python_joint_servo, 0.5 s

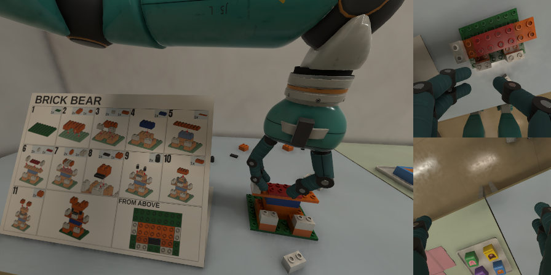R joints 74 107 -63 113 107 -85 -57, 352 -443 249, -1 0 -100, 14 99 0, 126, tips 0 -75 146, 12 74 147, -12 74 147. L joints 91 29 -77 98 -101 88 -11, 418 -13 124, 11 5 -99, -15 -99 -7, 27, tips 0 23 145, 12 -22 146, -12 -21 146. Torso joints 480. Base. Head 22 22. Camera 194 34 291, 86 34 -38, 37 -93 0
right.servo_j([1.288, 1.874, -1.098, 1.977, 1.861, -1.485, -0.993])
right.gripper.move(0.126)
right.move_thumb(0.000, -0.075, 0.146)
right.move_index(0.012, 0.074, 0.147)
right.move_middle(-0.012, 0.074, 0.147)
left.servo_j([1.583, 0.508, -1.344, 1.719, -1.771, 1.537, -0.191])
left.gripper.move(0.027)
left.move_thumb(0.000, 0.023, 0.145)
left.move_index(0.012, -0.022, 0.146)
left.move_middle(-0.012, -0.021, 0.146)
torso.move(0.480)
base.move(0.000, 0.000, 0.000)
head.move(0.375, 0.392)

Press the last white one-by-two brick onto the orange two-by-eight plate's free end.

left.servo_j([1.573, 0.426, -1.388, 1.723, -1.750, 1.478, -0.687])
left.gripper.move(0.029)
left.move_index(0.012, -0.023, 0.147)
left.move_middle(-0.012, -0.022, 0.146)
